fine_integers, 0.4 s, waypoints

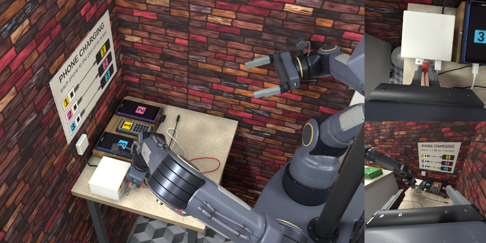R 307 -196 1182, 80 54 -25, 58 -82 7, 110. L 544 122 893, 30 6 -95, 19 -98 0, 16. Camera 46 719 1997, 33 -60 -73, -88 -48 0
30712,-19595,118163,-21392,-7407,-16859,11000,54389,12247,89294,-30600,-2900,-4865,1580

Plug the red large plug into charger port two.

30570,-19593,118191,-21384,-7410,-16871,11000,56002,12611,89299,-30587,-2891,-4924,0
